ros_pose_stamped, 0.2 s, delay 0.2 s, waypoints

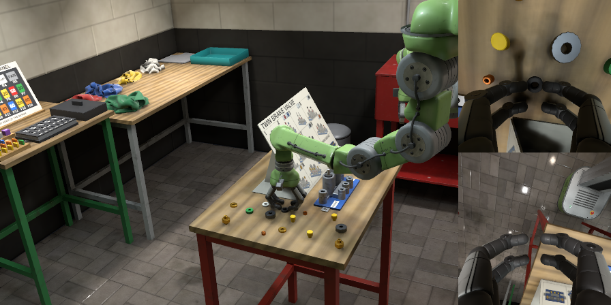R 266 -491 127, 0 0 -100, -29 96 0, 16, tips 19 -16 131, 18 16 131, -18 16 131, -18 -17 131. L 519 76 2, 0 0 -100, 98 18 0, 20, tips 18 18 131, 18 -18 130, -18 -18 131, -18 18 130. Base. Camera -116 1402 882, 49 -77 -41, -86 -50 -9
right_pose: {position: {x: 0.2660, y: -0.4909, z: 0.1270}, orientation: {x: -0.145, y: 0.989, z: 0.001, w: 0.001}}
right_gripper: {position: 0.0161}
right_thumb: {thumb_x: 0.0186, thumb_y: -0.0160, thumb_z: 0.1306}
right_index: {index_x: 0.0184, index_y: 0.0161, index_z: 0.1307}
right_middle: {middle_x: -0.0184, middle_y: 0.0165, middle_z: 0.1307}
right_ring: {ring_x: -0.0184, ring_y: -0.0166, ring_z: 0.1306}
left_pose: {position: {x: 0.5186, y: 0.0762, z: 0.0021}, orientation: {x: -0.642, y: -0.767, z: -0.002, w: 0.001}}
left_gripper: {position: 0.0199}
left_thumb: {thumb_x: 0.0185, thumb_y: 0.0180, thumb_z: 0.1309}
left_index: {index_x: 0.0184, index_y: -0.0180, index_z: 0.1305}
left_middle: {middle_x: -0.0184, middle_y: -0.0181, middle_z: 0.1307}
left_ring: {ring_x: -0.0184, ring_y: 0.0184, ring_z: 0.1304}
base: {forward: 0.0000, left: 0.0000, turn_left: 0.000}

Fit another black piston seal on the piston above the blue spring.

right_pose: {position: {x: 0.2656, y: -0.4908, z: 0.1270}, orientation: {x: -0.147, y: 0.989, z: 0.000, w: -0.001}}
right_thumb: {thumb_x: 0.0186, thumb_y: -0.0159, thumb_z: 0.1302}
right_index: {index_x: 0.0184, index_y: 0.0165, index_z: 0.1303}
right_middle: {middle_x: -0.0184, middle_y: 0.0171, middle_z: 0.1307}
right_ring: {ring_x: -0.0184, ring_y: -0.0166, ring_z: 0.1304}
left_pose: {position: {x: 0.5186, y: 0.0760, z: 0.0021}, orientation: {x: -0.638, y: -0.770, z: -0.002, w: 0.000}}
left_gripper: {position: 0.0047}
left_thumb: {thumb_x: 0.0184, thumb_y: 0.0161, thumb_z: 0.1289}
left_index: {index_x: 0.0184, index_y: -0.0123, index_z: 0.1281}
left_middle: {middle_x: -0.0184, middle_y: -0.0121, middle_z: 0.1282}
left_ring: {ring_x: -0.0184, ring_y: 0.0128, ring_z: 0.1279}
base: {forward: 0.0003, left: -0.0001, turn_left: 0.000}
